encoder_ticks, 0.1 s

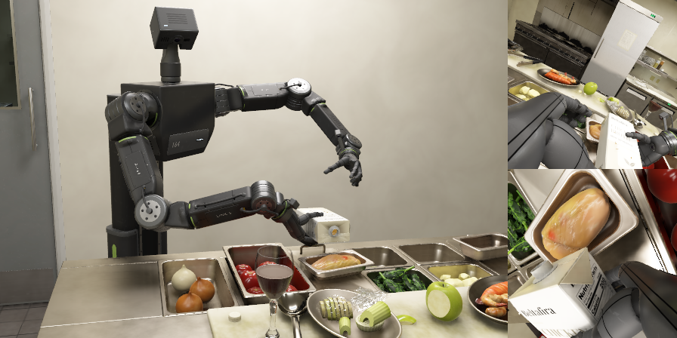R joints 28 14 -28 89 53 -62 141, 593 -1 105, 47 89 -2, 6 -5 -100, 54, tips 11 9 106, 18 75 107, 3 75 105, -11 76 102, -23 75 92. L joints 104 54 -139 83 -153 -44 -47, 556 204 209, -24 -90 -37, -97 26 0, 81, tips 12 11 103, 17 -89 104, 3 -90 105, -11 -90 102, -24 -88 86. Torso joints 841. Camera 1177 -1268 572, -52 82 -22, 84 54 2
2366,2211,1724,3061,2647,1347,3653,54,11,9,106,18,75,107,3,75,105,-11,76,102,-23,75,92,3235,2662,467,2991,310,1545,1514,81,12,11,103,17,-89,104,3,-90,105,-11,-90,102,-24,-88,86,841

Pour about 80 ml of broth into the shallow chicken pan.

2365,2211,1725,3061,2650,1347,3653,39,14,38,100,17,61,107,3,64,104,-11,71,102,-23,76,91,3235,2663,467,2991,310,1545,1514,81,13,11,103,17,-89,104,3,-89,106,-11,-90,102,-24,-87,86,841
